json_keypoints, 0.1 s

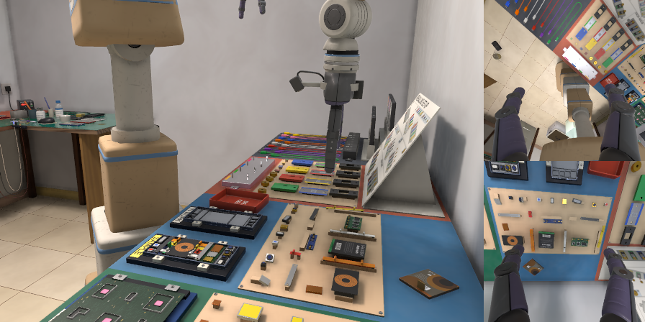R 279 -486 977, 2 6 -100, 67 74 6, 126, tips 0 -74 146, 0 74 147. L 397 99 1287, 0 0 -100, 0 -100 0, 126, tips 0 75 146, 0 -74 147. Base. Camera -168 -1044 1145, 41 88 -26, 91 -42 0
{"right": {"points": [277.0, -493.9, 1096.7, 230.2, -540.1, 972.6, 328.7, -432.6, 981.4], "thumb": [0.0, -74.4, 146.1], "index": [0.0, 73.7, 146.7]}, "left": {"points": [396.8, 99.1, 1407.0, 396.6, 26.2, 1286.9, 396.6, 172.3, 1287.1], "thumb": [0.0, 74.6, 146.0], "index": [0.0, -74.0, 146.6]}, "base": [0.0, 0.0, 0.000]}

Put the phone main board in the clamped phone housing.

{"right": {"points": [263.2, -511.5, 1090.2, 212.4, -563.1, 969.9, 313.7, -457.9, 970.6], "index": [0.0, 73.6, 146.8]}, "left": {"points": [396.6, 99.0, 1407.1, 396.5, 26.0, 1287.0, 396.5, 172.1, 1287.1]}, "base": [0.1, 0.0, 0.000]}
